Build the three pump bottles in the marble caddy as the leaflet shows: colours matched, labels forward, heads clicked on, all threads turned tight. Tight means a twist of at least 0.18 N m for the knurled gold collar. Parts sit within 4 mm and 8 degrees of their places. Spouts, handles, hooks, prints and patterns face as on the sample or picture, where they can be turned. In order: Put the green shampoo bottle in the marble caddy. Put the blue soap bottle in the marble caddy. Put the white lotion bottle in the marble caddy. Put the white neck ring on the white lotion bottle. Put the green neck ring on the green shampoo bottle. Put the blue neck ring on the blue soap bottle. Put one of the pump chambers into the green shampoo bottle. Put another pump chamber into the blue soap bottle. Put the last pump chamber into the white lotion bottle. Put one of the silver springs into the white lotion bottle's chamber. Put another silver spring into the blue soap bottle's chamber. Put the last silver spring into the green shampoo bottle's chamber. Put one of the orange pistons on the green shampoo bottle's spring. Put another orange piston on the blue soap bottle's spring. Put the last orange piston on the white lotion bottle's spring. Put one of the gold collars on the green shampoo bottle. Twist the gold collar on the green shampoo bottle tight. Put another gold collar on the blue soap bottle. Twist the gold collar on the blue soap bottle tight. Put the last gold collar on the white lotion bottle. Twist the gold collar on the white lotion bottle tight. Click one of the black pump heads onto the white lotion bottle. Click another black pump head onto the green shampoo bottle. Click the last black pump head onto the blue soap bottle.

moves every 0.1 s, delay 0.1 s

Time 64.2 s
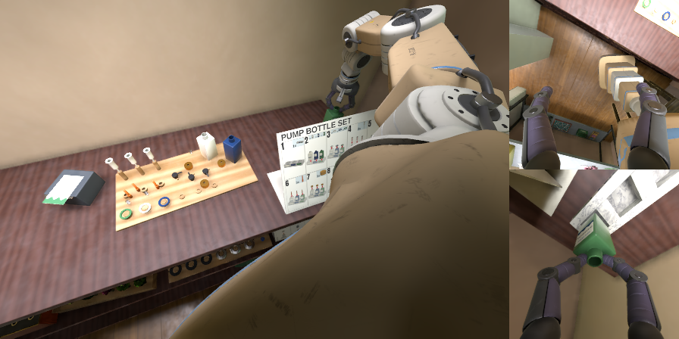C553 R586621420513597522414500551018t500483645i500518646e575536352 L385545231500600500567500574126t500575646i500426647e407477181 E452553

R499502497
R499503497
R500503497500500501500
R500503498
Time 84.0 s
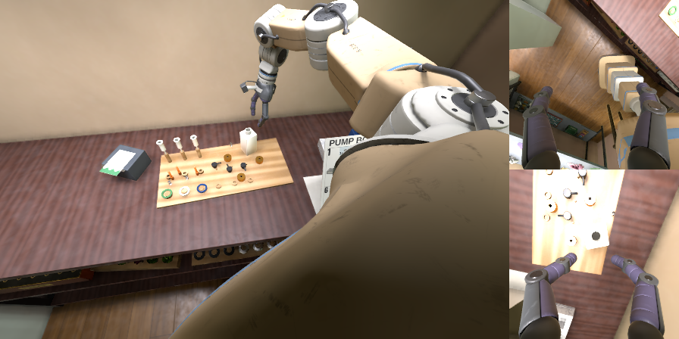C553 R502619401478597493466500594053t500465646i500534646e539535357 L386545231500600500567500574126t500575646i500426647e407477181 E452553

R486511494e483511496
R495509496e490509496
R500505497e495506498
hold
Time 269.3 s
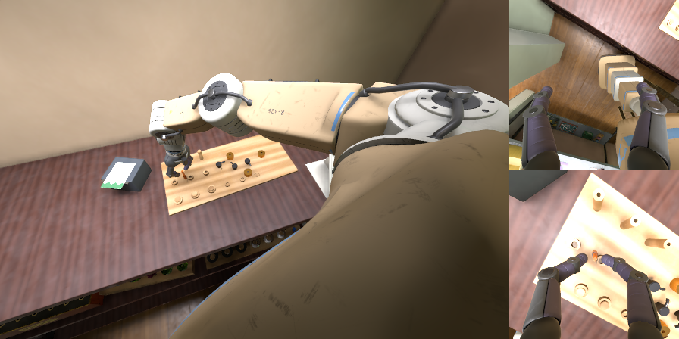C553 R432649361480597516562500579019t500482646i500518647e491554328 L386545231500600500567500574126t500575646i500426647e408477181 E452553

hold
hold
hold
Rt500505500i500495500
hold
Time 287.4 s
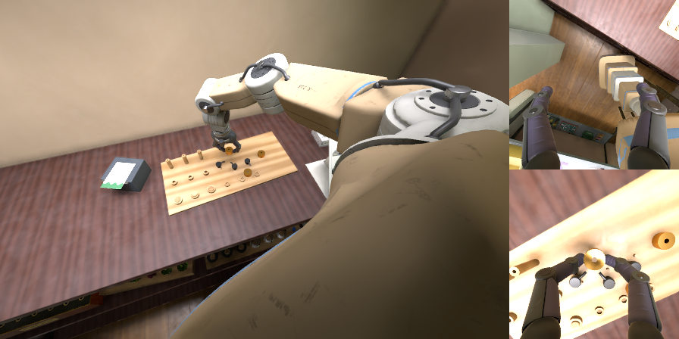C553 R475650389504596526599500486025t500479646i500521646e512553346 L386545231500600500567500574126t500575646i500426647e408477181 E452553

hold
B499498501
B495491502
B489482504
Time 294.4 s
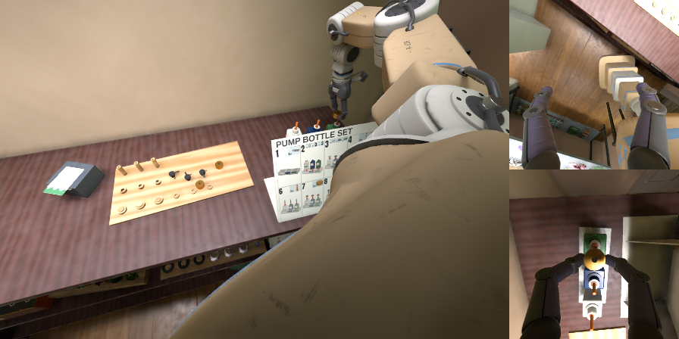C553 R583617407525597504516500401025t500479646i500521646e570533354 L385545231500600500567500574126t500575646i500426647e407477181 E452553

R505501498
R505501498
R504501499
R504502499
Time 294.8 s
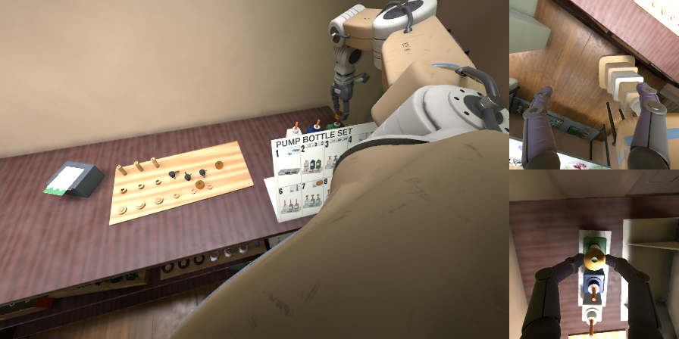C553 R585619407525597504516500401025t500479646i500521646e570534354 L385545231500600500567500574126t500575646i500426647e407477181 E452553

R504502498
R503502498
R501503498
R500504498
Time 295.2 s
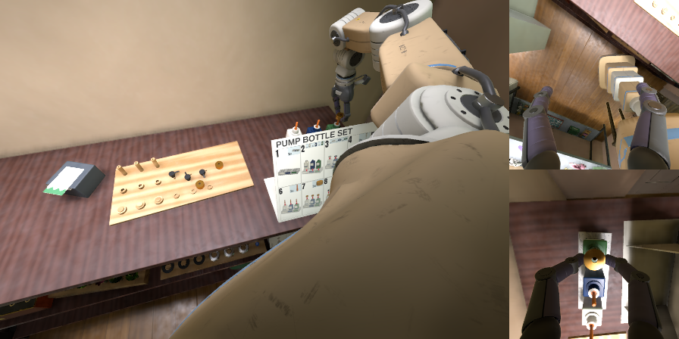C553 R586620407525597504516500401025t500479646i500521646e570535354 L385545231500600500567500574126t500575646i500426647e407477181 E452553

R500504498
R500503498
R500503498
R500503498
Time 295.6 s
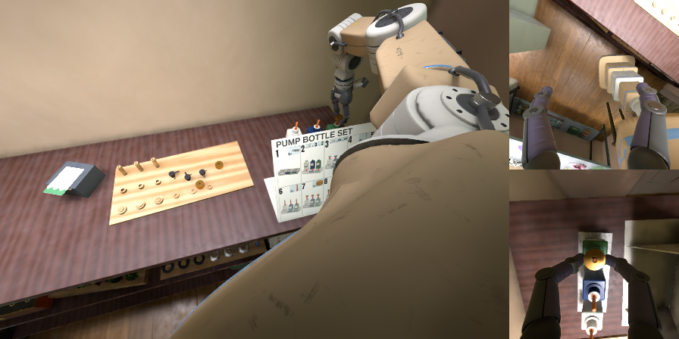C553 R586623408525597504516500401025t500479646i500521646e569536354 L385545231500600500567500574126t500575646i500426647e407477181 E452553

R500504498
R500503498
R500503497
R500503497
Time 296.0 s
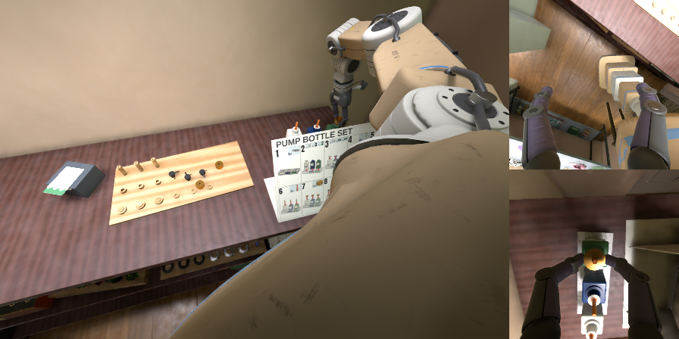C553 R586625407525597504516500401025t500479646i500521646e568537354 L385545231500600500567500574126t500575646i500426647e407477181 E452553

R500503498
R499502498
hold
R500499498
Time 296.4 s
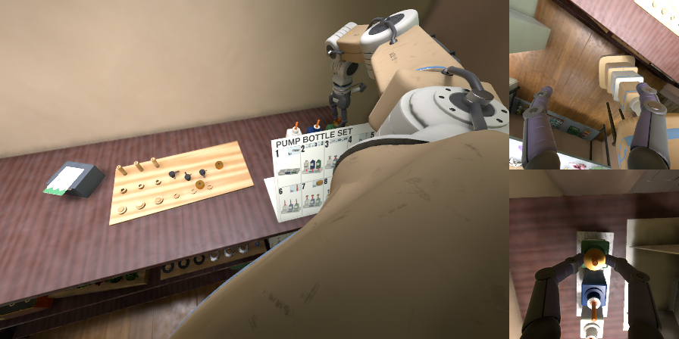C553 R586627407525597504516500401025t500479646i500521646e568538354 L385545231500600500567500574126t500575646i500426647e407477181 E452553

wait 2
Rt500511496i500483494
Rt500501500i500499500
Rt500498500i500502500
Rt500496500i500504500
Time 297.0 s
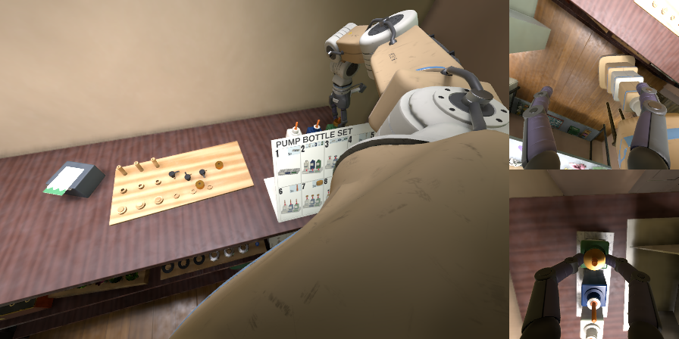C553 R586628407525597504516500401028t500478646i500523647e568539354 L385545231500600500567500574126t500575646i500426647e407477181 E452553

Rt500493500i500506500
Rt500493500i500507500
Rt500496500i500504500
Ri500501500
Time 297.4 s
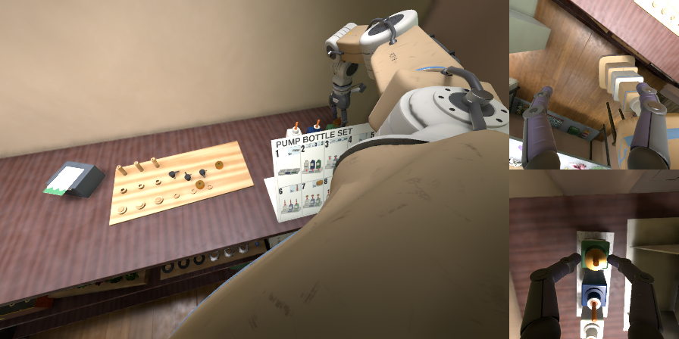C553 R586628407525597504516500401041t500471646i500529647e568539354 L385545231500600500567500574126t500575646i500426647e407477181 E452553

R500497498499495501500
R500497498496486502500
R501497497493474504500
R501497497492464505500e500505500
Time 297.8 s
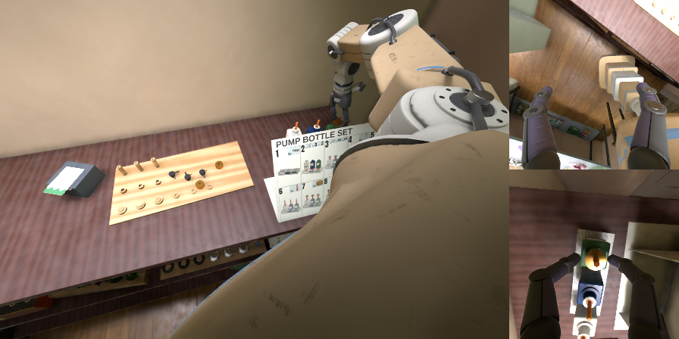C553 R586627407523597504531496405042t500471646i500529647e568538354 L385545231500600500567500574126t500575646i500426647e407477181 E452553

R502497498492459506500
R502498497492456507500
R500497498493456508500
R501497498495456508500
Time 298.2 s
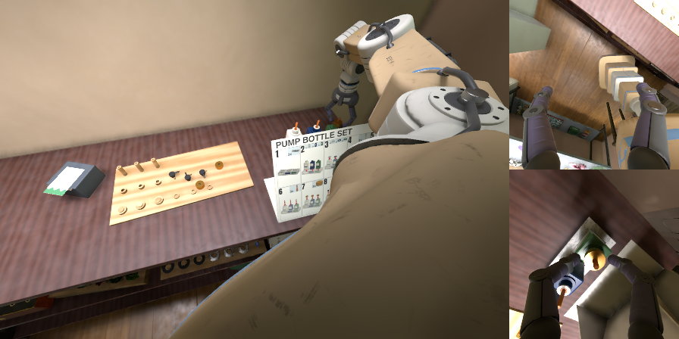C553 R586628407511599502580492441042t500471646i500529647e568540354 L385546231500600500567500574126t500575646i500426647e407477180 E452553

R501498498497460507500
R501499497498468506500
R501499497499480504500
R500498498500491501500
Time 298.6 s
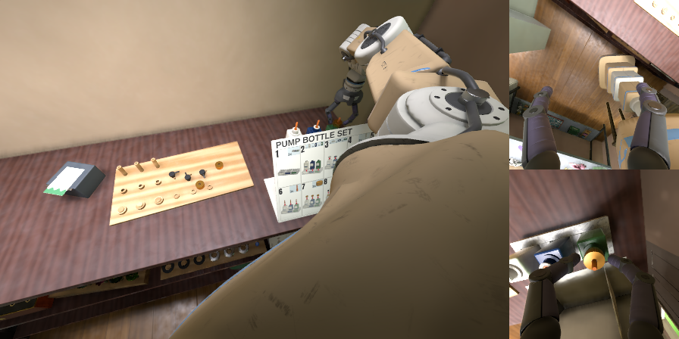C553 R587628407501600500600499491042t500471646i500529647e568541354 L385545231500600500567500574126t500575646i500426647e407477180 E452553

hold
hold
hold
hold
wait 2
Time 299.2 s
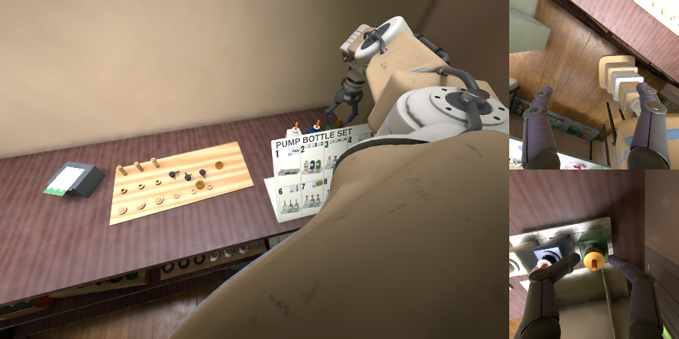C553 R587628407500600500600500495042t500471646i500529647e568541354 L385546231500600500567500574126t500575646i500426647e407477181 E452553

R500498497t500505500i500495500
R500498496
Rt500505500i500495500
Rt500505500i500495500
Rt500505500i500495500
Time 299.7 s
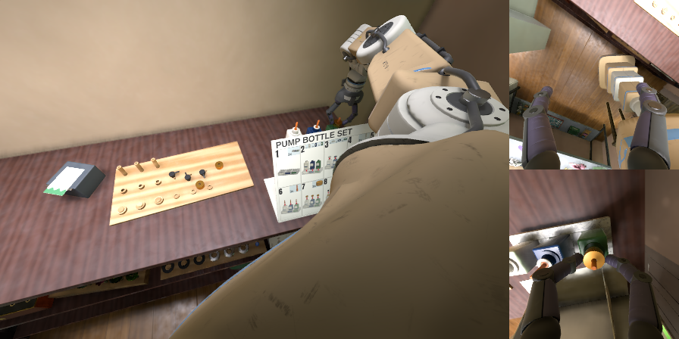C553 R587628407500600500600500495032t500476646i500524647e569541354 L385546231500600500567500574126t500575646i500426647e407477181 E452553

Rt500501500i500495500
R500498497500512500500t500505498i500492497
R500499497500533500500t500511496i500484494
R500499498500548500500t500517494i500478491
R499498498500553500500
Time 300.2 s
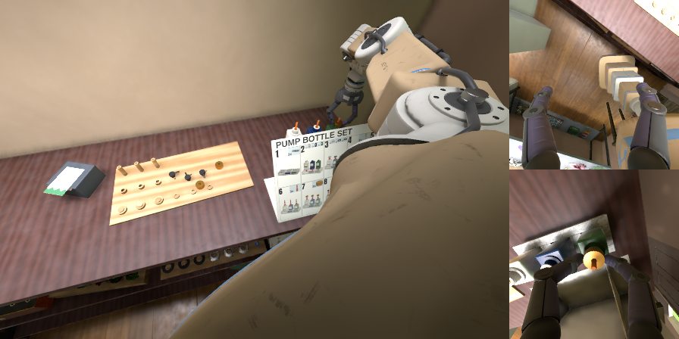C553 R587628407500600500596500472027t500477646i500522646e568542354 L385545231500600500567500574126t500575646i500426647e407477181 E452553

R499499497501554500500i500478492
R499499497501554500500
R500499497500553500500
R500499498500553500500
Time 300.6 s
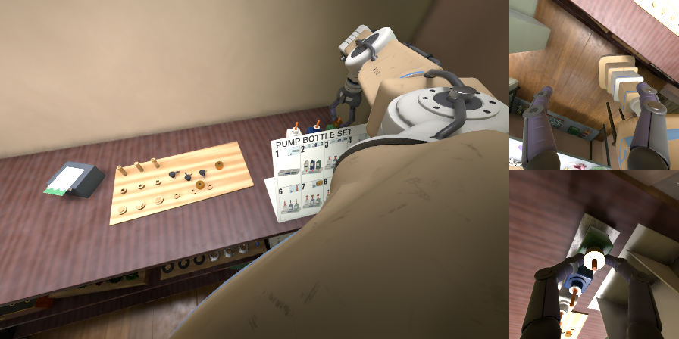C553 R587628407500600500547500412026t500479646i500522646e564546355 L385546231500600500567500574126t500575646i500426647e407477181 E452553

R499499498500552500500
R500499497500553500500
R500499497500554500500
R500499498500554500500
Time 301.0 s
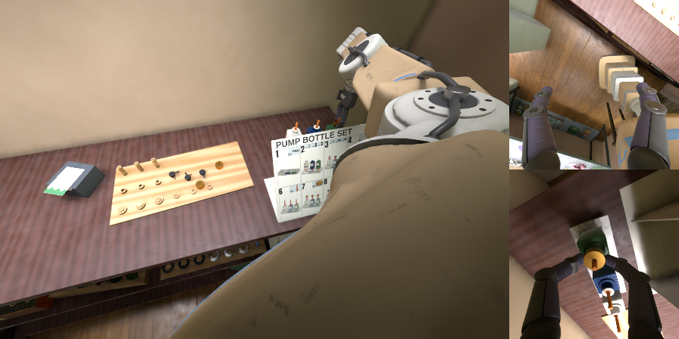C553 R587628407500600500470500405026t500479646i500522646e562548355 L385546232500600500567500574126t500575646i500426647e407477181 E452553

R499499498500554500500
R499499498500554500500
R499499498501554500500
R500499497501553500500
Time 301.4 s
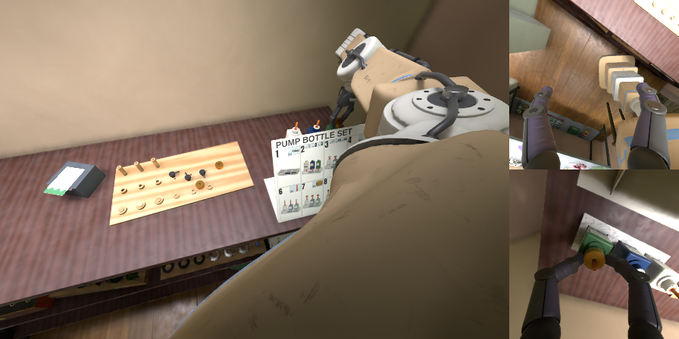C553 R587628407500600500410500456026t500479646i500522646e562549355 L385546232500600500567500574126t500575646i500426647e407477181 E452553

R500499498500553500500
R500499498500554500500
R500499498500553500500
R499499498500553501500
